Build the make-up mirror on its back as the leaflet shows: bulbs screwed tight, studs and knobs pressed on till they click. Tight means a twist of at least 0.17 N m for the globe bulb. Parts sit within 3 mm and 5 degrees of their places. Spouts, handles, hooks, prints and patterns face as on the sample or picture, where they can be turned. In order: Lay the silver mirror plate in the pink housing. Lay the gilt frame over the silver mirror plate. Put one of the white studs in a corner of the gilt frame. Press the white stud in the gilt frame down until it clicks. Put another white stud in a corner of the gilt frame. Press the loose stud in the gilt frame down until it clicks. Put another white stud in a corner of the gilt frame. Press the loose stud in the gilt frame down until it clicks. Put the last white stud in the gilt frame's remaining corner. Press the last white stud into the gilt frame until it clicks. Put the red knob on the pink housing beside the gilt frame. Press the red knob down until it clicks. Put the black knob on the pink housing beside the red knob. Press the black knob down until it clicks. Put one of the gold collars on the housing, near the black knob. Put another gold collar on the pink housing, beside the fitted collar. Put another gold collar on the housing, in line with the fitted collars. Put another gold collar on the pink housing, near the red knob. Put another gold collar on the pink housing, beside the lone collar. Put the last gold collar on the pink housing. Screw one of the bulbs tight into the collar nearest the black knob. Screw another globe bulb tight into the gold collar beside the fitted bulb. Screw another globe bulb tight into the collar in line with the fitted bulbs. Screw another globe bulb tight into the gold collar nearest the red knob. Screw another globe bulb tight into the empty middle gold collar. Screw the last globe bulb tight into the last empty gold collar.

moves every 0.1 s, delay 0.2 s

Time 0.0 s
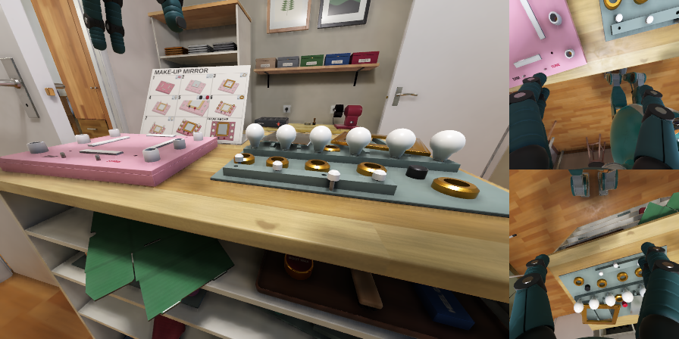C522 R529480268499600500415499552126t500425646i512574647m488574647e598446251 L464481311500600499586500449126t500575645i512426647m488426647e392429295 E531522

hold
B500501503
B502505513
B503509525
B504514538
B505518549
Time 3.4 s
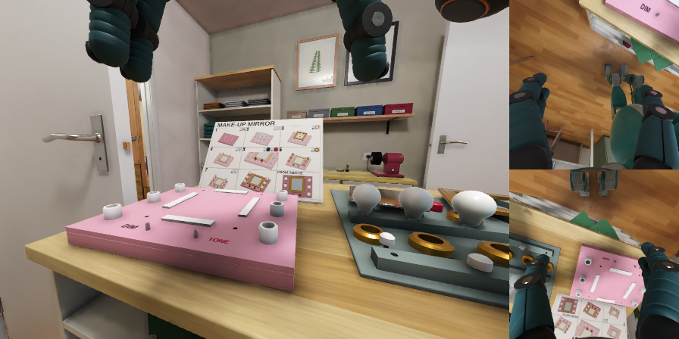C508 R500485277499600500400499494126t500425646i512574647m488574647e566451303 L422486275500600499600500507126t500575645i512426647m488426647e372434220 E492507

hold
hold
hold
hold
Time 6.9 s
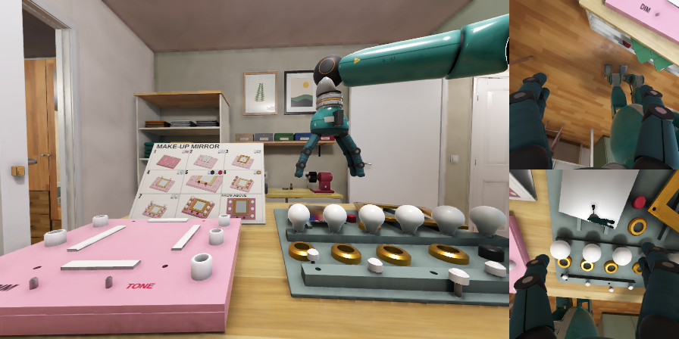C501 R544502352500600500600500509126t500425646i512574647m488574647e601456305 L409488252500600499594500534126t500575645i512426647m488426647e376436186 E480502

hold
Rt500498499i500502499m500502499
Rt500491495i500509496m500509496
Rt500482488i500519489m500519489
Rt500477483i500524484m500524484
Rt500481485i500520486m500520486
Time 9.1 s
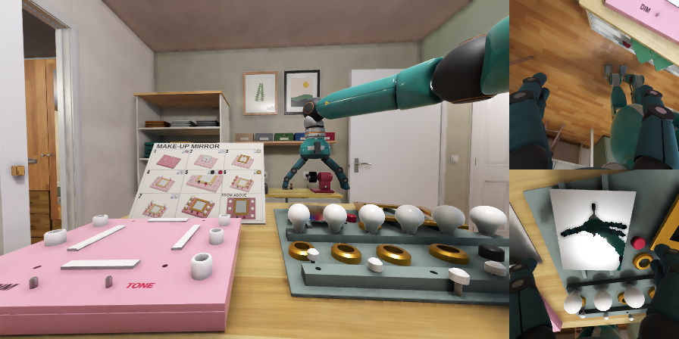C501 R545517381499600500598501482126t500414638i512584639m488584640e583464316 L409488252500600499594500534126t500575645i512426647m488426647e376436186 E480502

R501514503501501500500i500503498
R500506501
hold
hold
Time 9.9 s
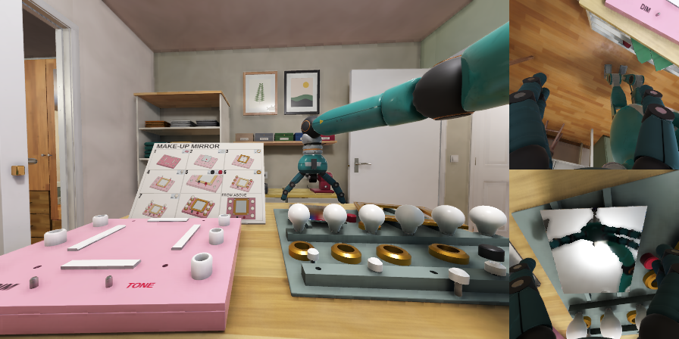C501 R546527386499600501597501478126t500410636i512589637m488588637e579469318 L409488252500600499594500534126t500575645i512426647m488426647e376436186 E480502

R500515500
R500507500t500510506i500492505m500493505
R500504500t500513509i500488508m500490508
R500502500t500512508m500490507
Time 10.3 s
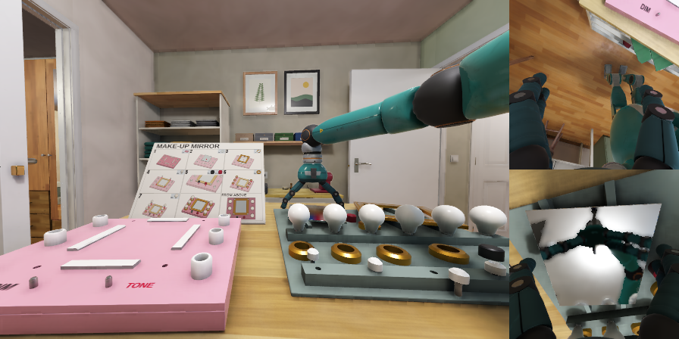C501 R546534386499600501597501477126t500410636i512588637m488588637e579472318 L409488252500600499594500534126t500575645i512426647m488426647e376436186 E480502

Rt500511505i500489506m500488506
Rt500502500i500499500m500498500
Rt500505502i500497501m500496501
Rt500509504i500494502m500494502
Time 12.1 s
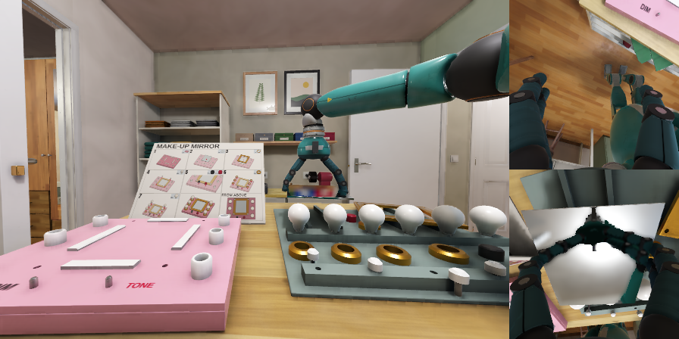C501 R541514371500600501598501479126t500420642i512581642m488581642e590462313 L409488252500600499594500534126t500575645i512426647m488426647e376436186 E480502

R474491456499498500500e502490497
R470494457499497500500
R466497460499497500500
R463499463499497501500
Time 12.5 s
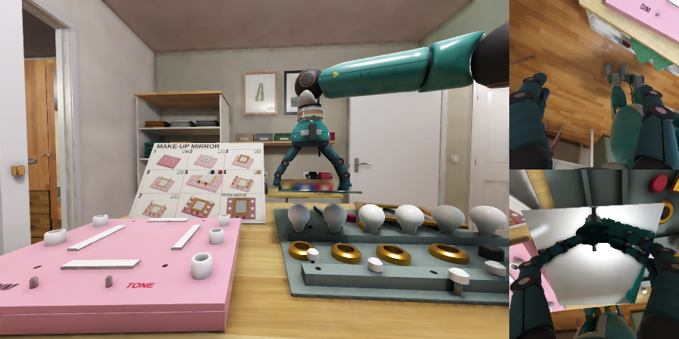C501 R531509351500600501598500483126t500420642i512581642m488581642e594458310 L409488252500600499594500534126t500575645i512426647m488426647e376436186 E480502

R460500468499496501500
R456500473499496500500
R452499478500497500500
R450499483500497500500e455498512
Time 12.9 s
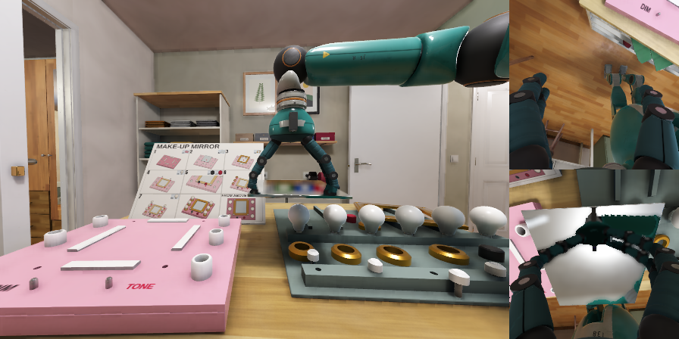C501 R515508335500600500599500488126t500420642i512581642m488581642e587457314 L409488252500600499594500534126t500575645i512426647m488426647e376436186 E480502

R450500489499497500500e454497509
R449501494499497501500
R448503499500497501500
R448506503500497500500
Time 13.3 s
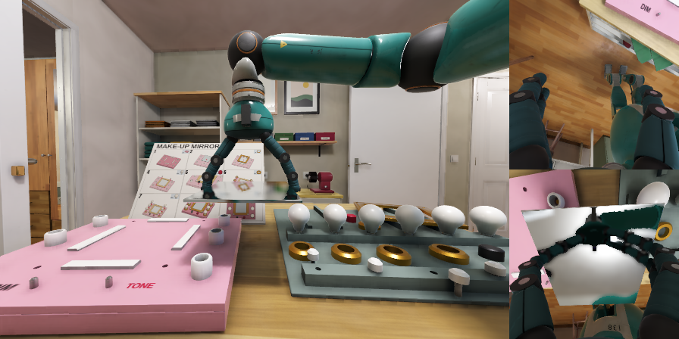C501 R493508327500600500600500492126t500420642i512581642m488581642e567457319 L409488252500600499594500534126t500575645i512426647m488426647e376436186 E480502

R449509507500497500500
R450512510501497501500
R451515512501498501500
R454518514500498501500
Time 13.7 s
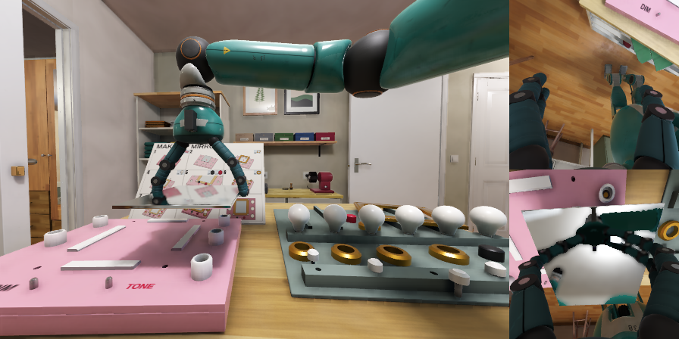C501 R471511328501600499600499497126t500420642i512581642m488581642e544459320 L409488252500600499594500534126t500575645i512426647m488426647e376436186 E480502

R462522513500498501500
R470523511
R481522508501499500500
R491517505
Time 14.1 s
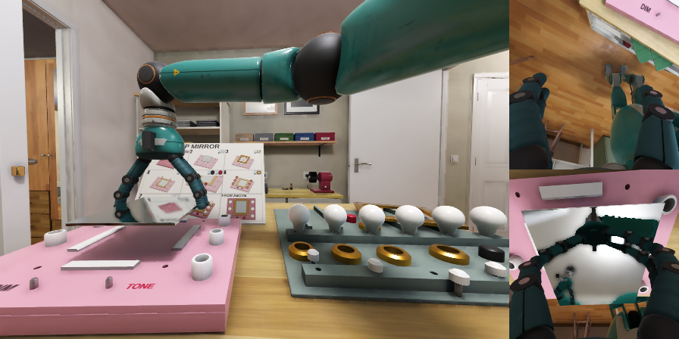C501 R451519333500600499600500500126t500420642i512581642m488581642e523464314 L409488252500600499594500534126t500575645i512426647m488426647e376436186 E480502

R497509502
R500503501
R500500500500500501500
hold
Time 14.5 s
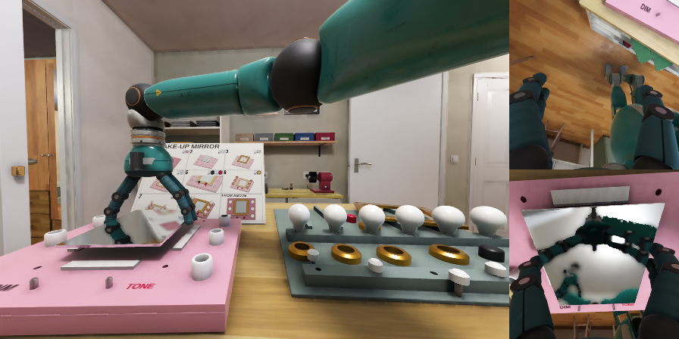C501 R446526336500600500600500501126t500420642i512581642m488581642e516468311 L409488252500600499594500534126t500575645i512426647m488426647e376436186 E480502

R500500500
R500503501498500500500
R499506502497500500500
R499506501
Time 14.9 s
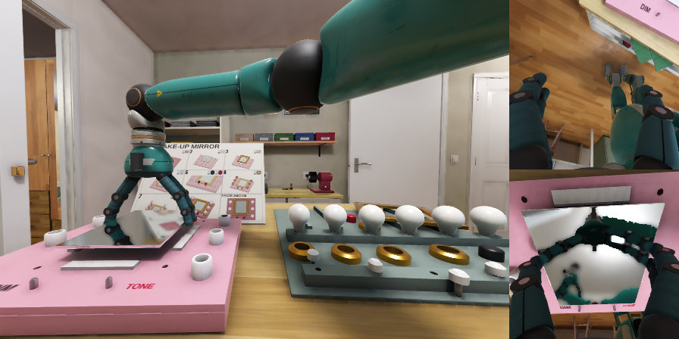C501 R446526336499600500600501501126t500420642i512581642m488581642e516468311 L409488252500600499594500534126t500575645i512426647m488426647e376436186 E480502

R499505500499500500500t500507503i500495502m500496502
R500503500t500502501i500498501m500499501
Rt500499500i500501500m500501500
Rt500498499i500502499m500502499
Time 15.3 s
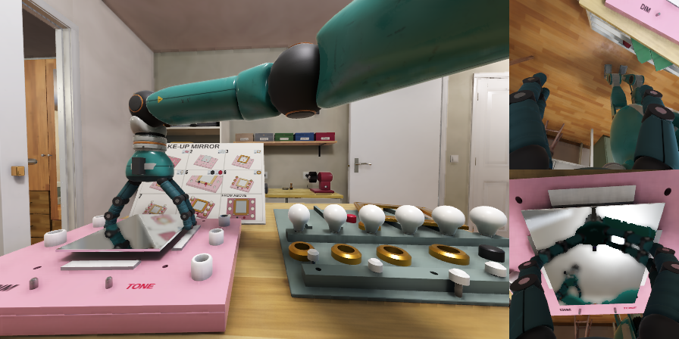C501 R445529336499600497600501501126t500420642i512582642m488581642e515470311 L409488252500600499594500534126t500575645i512426647m488426647e376436186 E480502

R500500500t500497498i500503498m500503498
Rt500493494i500506495m500506495
Rt500493495i500505496m500505496
hold
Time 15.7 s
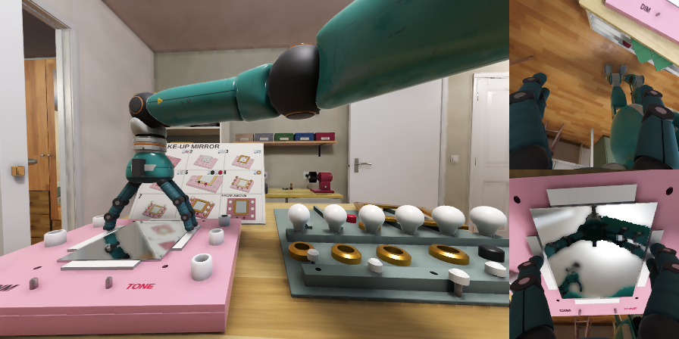C501 R445529336499600496600501501126t500418641i512584641m488583641e515470311 L409488252500600499594500534126t500575645i512426647m488426647e376436186 E480502

hold
R501492500
R503483500t500499500
R512478500500501500500
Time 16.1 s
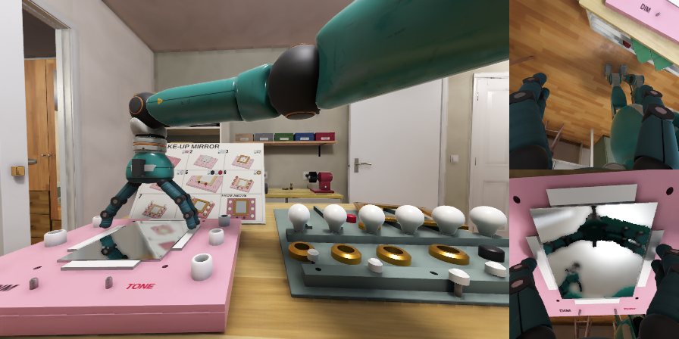C501 R445529336499600496600501501126t500411636i512588637m488588638e515470311 L409488252500600499594500534126t500575645i512426647m488426647e376436186 E480502

R524478500500502500500t500504503i500496503m500496503
R538479502500503500500t500513508i500488508m500488508
R548482503500503500500t500514509m500488508
R552487503500504500500t500512506i500488506m500487506
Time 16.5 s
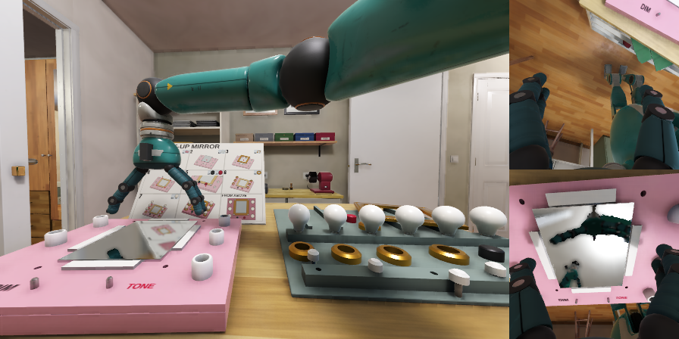C501 R451521336499600497600501499126t500411637i512588638m488588638e522466314 L409488252500600499594500534126t500575645i512426647m488426647e376436186 E480502

R553490503500504499500t500510503i500487504m500487503
R554494504500504499500t500508501i500490502m500495502
R554496506500504499500m500495500
R554498507499504500500
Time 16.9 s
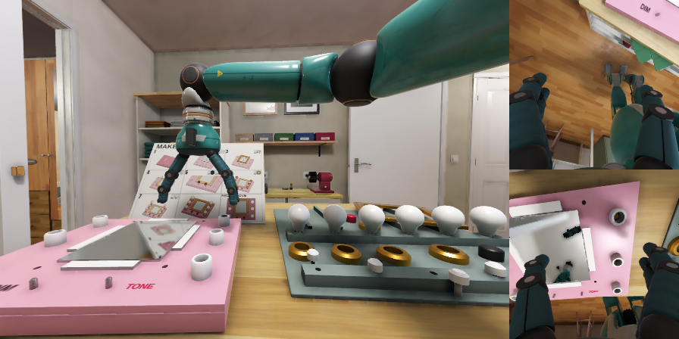C501 R472514337499600498600501494126t500426645i512573646m488572646e545462320 L409488252500600499594500534126t500575645i512426647m488426647e376436186 E480502

R553499507499504500500t500497501i500497501m500494501
R553500508500504499500t500498500i500499500m500499500e547496492
R552500509500504499500t500501500i500499500m500499500e544494489
R553500510500504499500t500506501i500497501m500497501
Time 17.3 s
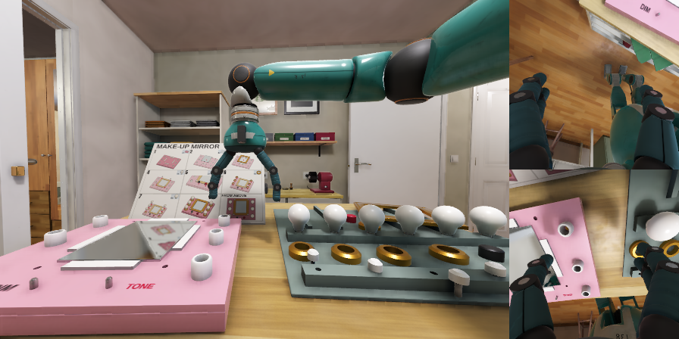C501 R496513340499600498599501487120t500430646i512567647m488567647e568461320 L409488252501600499594500534126t500575645i512426647m488426647e376436186 E480502

R553500511500504500500t500509502i500494502m500494502
R552501512500504500500t500500499i500502500m500502500
R552499513500504500500m500504499
R551499514500504499500t500496498
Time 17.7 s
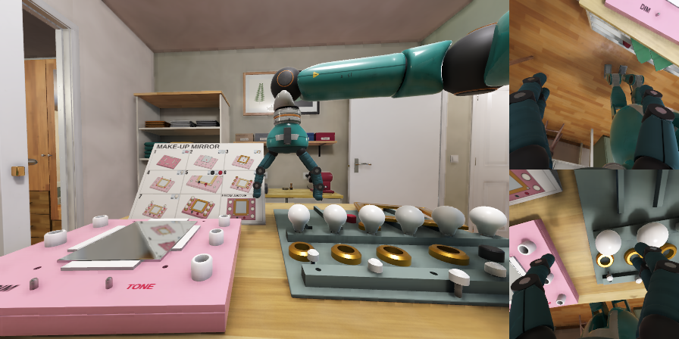C501 R520513344499600498598501481113t500434647i512564648m488563648e588460314 L409488252500600499594500534126t500575645i512426647m488426647e376436186 E480502

R551500515500504499500i500502499
R551500516500504500500
R551500516501504500500
R551500517501504499500
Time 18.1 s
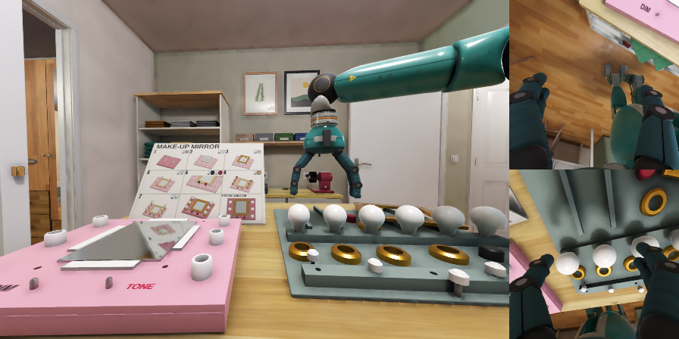C501 R542513350499600499597500475118t500432646i512567647m488567647e602459305 L409488252500600499594500534126t500575645i512426647m488426647e376436186 E480502

R551500518500504499500
R550501519500504500500e510495489
R550503520501504500500
R549504521501504499500
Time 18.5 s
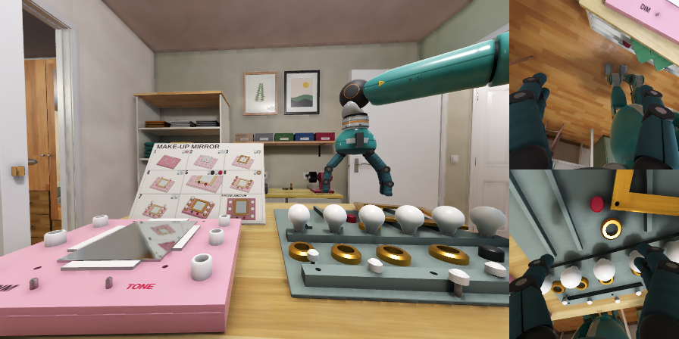C501 R565513358499600499595500470119t500432645i512567647m488567647e610458298 L409488252500600499594500534126t500575645i512426647m488426647e376436186 E480502

R548507521500504499500
R547511522501504500500
R546515522501504500500
R540518520501503499500
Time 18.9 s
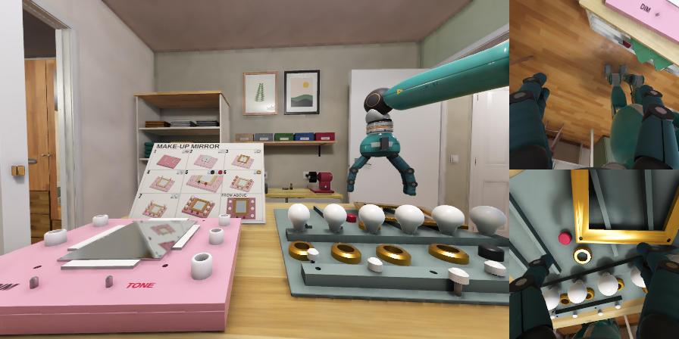C501 R587515366499600500593500464119t500432645i512567647m488567647e612458296 L409488252500600499594500534126t500575645i512426647m488426647e376436186 E480502

R531520516501503499500
R520519510
R510516505
R504510502
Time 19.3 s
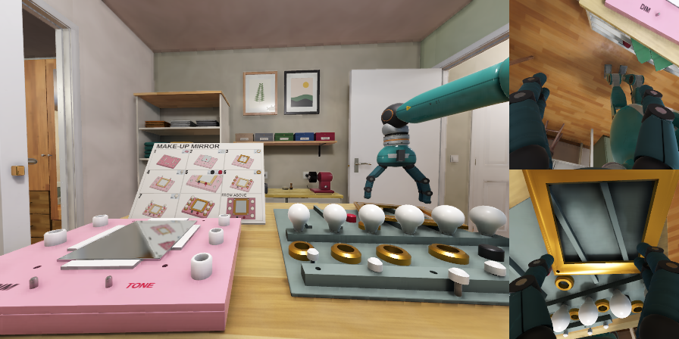C501 R605522375499600500591501459119t500432645i512567647m488567647e610463300 L409488252500600499594500534126t500575645i512426647m488426647e376436186 E480502

hold
hold
hold
R500507500500501500500
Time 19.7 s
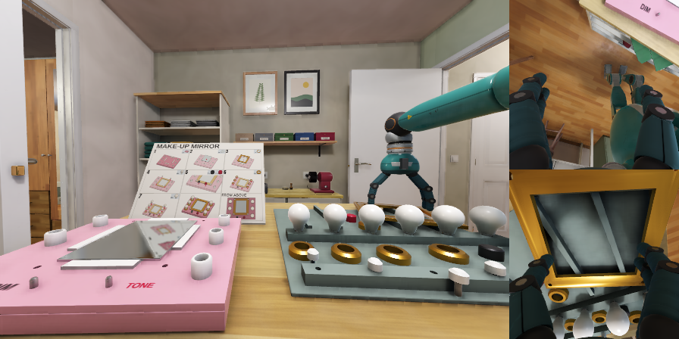C501 R607527376500600501591501459119t500432645i512567647m488567647e609465301 L409488252500600499594500534126t500575645i512426647m488426647e376436186 E480502

R500514499
R500514499
R500508500t500496500i500504500m500504500
R500505500t500492500i500507500m500508500
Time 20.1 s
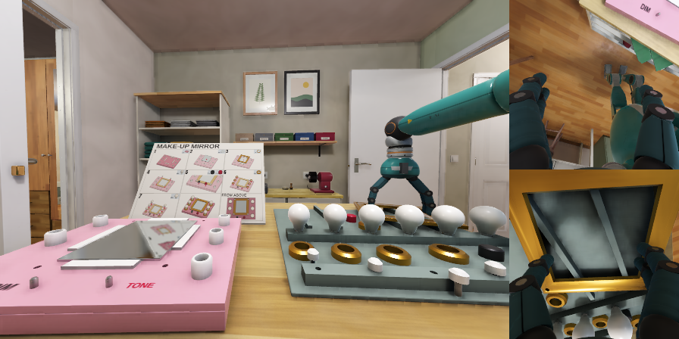C501 R608531376500600501591500458119t500432645i512567647m488567647e609466301 L409488252500600499594500534126t500575645i512426647m488426647e376436186 E480502

R500503500t500494500
Rt500493499i500505499m500505499
R500502500t500491497i500506498m500506498
Rt500490496i500507497m500507497
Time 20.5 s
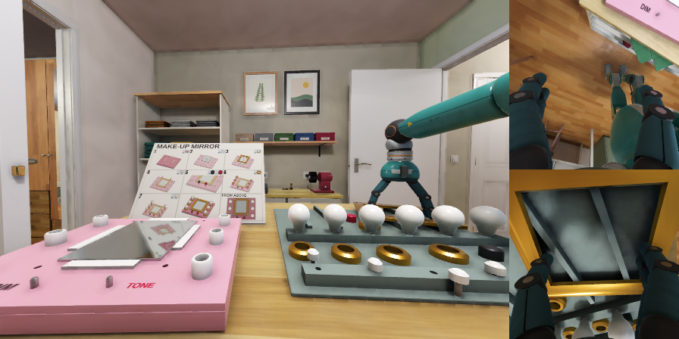C501 R608532376500600501591501458123t500430647i512570648m488570648e609467301 L409488252500600499594500534126t500575645i512426647m488426647e376436186 E480502

Rt500489495m500508496
Rt500488494i500509496m500509496
R500499500t500487494i500510496m500510496
R500496500t500487493m500511495
R500489500t500486493i500512495m500512495
R500481500t500484492m500512494
R499473499t500483492i500513494m500513494
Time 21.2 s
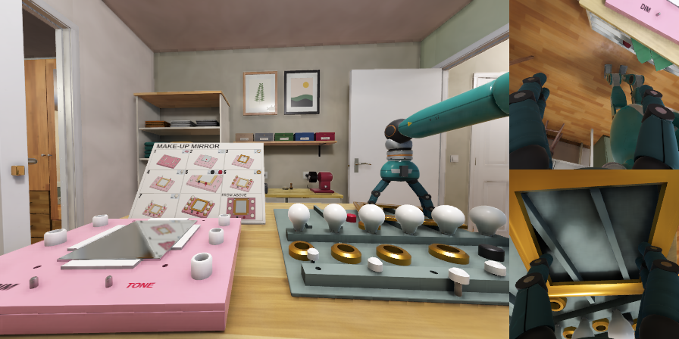C501 R607532376500600501591500458123t500430647i512570648m488570648e609466301 L409488252500600499594500534126t500575645i512426647m488426647e376436186 E480502

R495467497500501500500t500482492i500514494m500514494
R484465489500504500500t500483492i500515493m500515493
R472467481500506500500m500516493
R464474476500507500500t500483493i500516493m500516493
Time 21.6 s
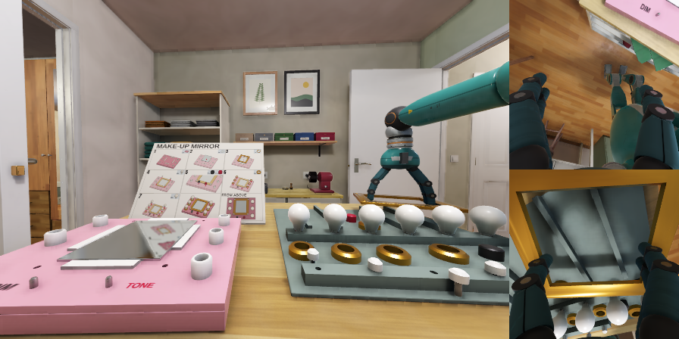C501 R607521375500600501590501457123t500430646i512570648m488570648e610463300 L409488252500600499594500534126t500575645i512426647m488426647e376436186 E480502

R459481475499508500500t500483493i500516492m500517493
R457486475499509500500t500483493i500517492m500517492e504489492
R456490475500510500500
R455494475500510501500i500516492m500517492
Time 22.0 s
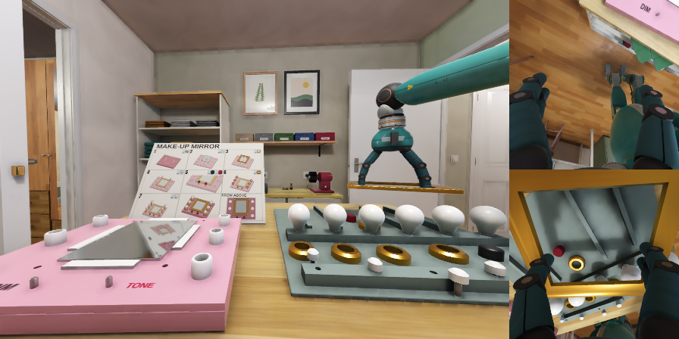C501 R592510366500600501585500448123t500432647i512572647m488572647e614457294 L409488252500600499594500534126t500575645i512426647m488426647e376436186 E480502

R454497476499509501500t500481492i500516492m500517492
R453498478499509500500i500517492
R453499479500510500500t500480491m500516491
R453499479500510501500t500479491i500516492m500516491
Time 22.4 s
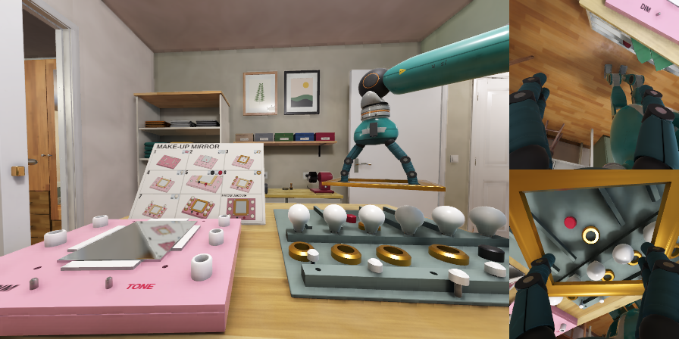C501 R572507355500600501577501436124t500433648i512573647m488574647e614455293 L409488252500600499594500534126t500575645i512426647m488426647e376436186 E480502

R452499480500510501500t500478490e484500515
R452500482500510500500i500516491e479499518
R451500483500510500500t500477490e476501520
R451500484499509500500t500477490e473500520
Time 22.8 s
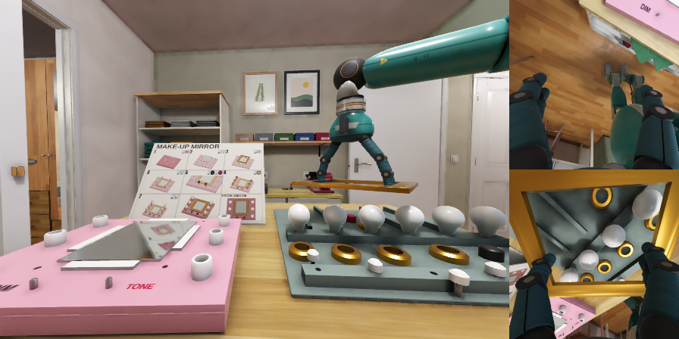C501 R551507346500600501566501425124t500434648i512574647m488574646e609455299 L409488252500600499594500534126t500575645i512426647m488426647e376436186 E480502

R451499485499509500500m500517491
R450500486500510500500t500477489i500517491
R450500487500510501500t500476489
R450500489500510501500i500518491m500518491
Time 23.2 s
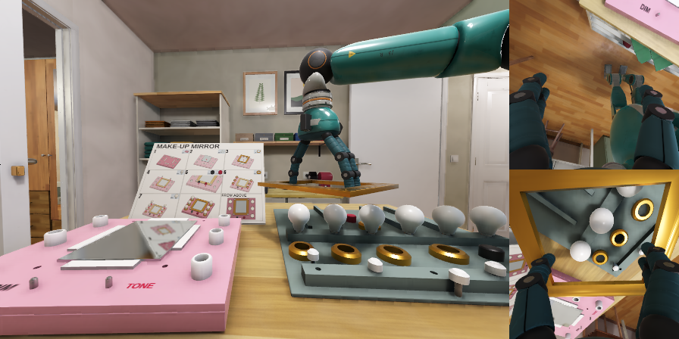C501 R529507339500600500555500416124t500433648i512573647m488573647e597455308 L409488252500600499594500534126t500575645i512426647m488426647e376436186 E480502

R449499490500510500500t500476489
R449499491500509500500t500475488
R449500492500509500500i500518490m500519490
R449500494500510500500t500474487i500519490e453498507
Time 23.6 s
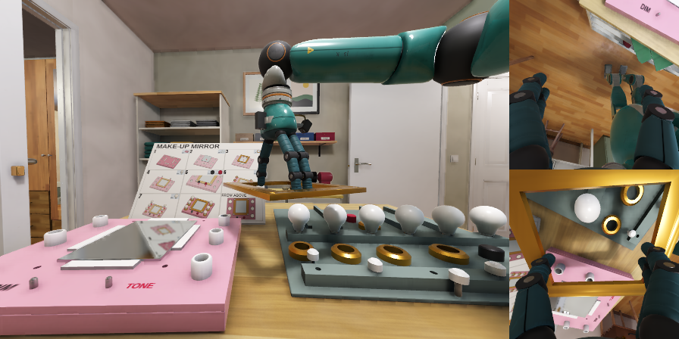C501 R507507334500600500541500409124t500433648i512573647m488573647e579456316 L409488252500600499594500534126t500575645i512426647m488426647e376436186 E480502

R449500495501510500500e453495503
R448501495501509501500t500473487
R448503496500509501500t500473487
R449506498500509500500t500472486m500520489
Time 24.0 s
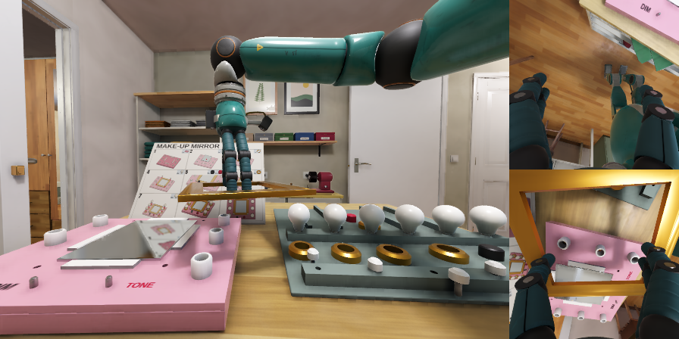C501 R485507331500600500527500404124t500433648i512573646m488573647e558455320 L409488252500600499594500534126t500575645i512426647m488426647e376436186 E480502

R450509499501509500500i500520490
R451513500501509500500
R453517501500508501500m500521489
R460521501500507501500t500471485i500521489
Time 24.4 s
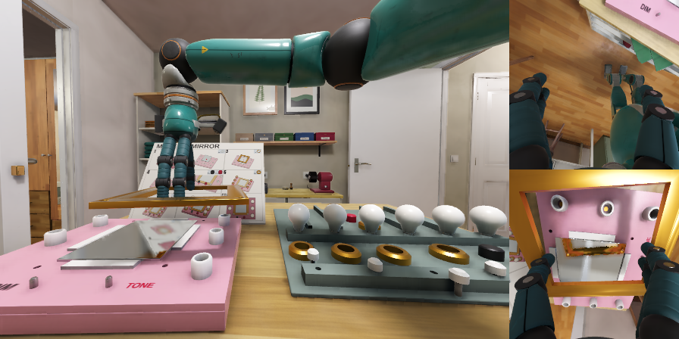C501 R462509330500600500513500401124t500433648i512573647m488573647e535457317 L409488252500600499594500534126t500575645i512426647m488426647e376436186 E480502

R469524501501505500500
R481522501501503500500t500470485i500521488m500522489
R491517501500502501500
R497509501t500470484m500522488
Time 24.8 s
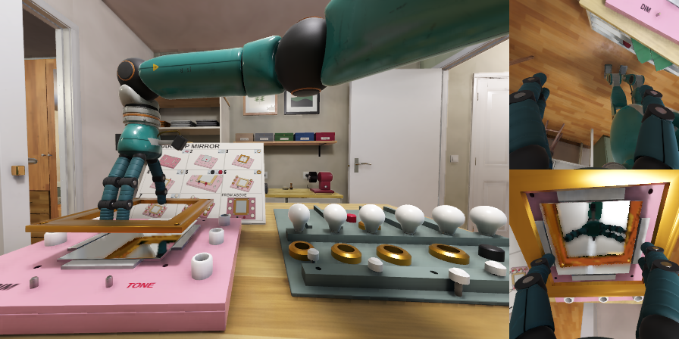C501 R444518331500600500502500400124t500433648i512573647m488573647e516462311 L409488252500600499594500534126t500575645i512426647m488426647e376436186 E480502

Rt500470483i500523487
Rt500469482m500523485
Rm500524484
R501500501t500468482i500523487m500524483
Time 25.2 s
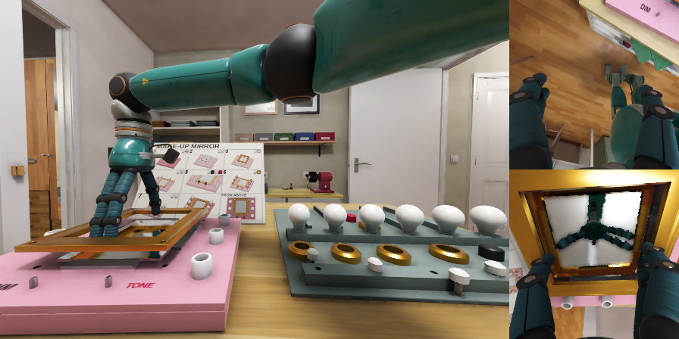C501 R442523331500600499501499400123t500433648i512573647m488573649e513465309 L409488252500600499594500534126t500575645i512426647m488426647e376436186 E480502

R501504501501500500500t500468483m500525482
R500508501502500500500m500526481
R500508500502500500500i500525486m500526483
R500505499t500469484m500527484
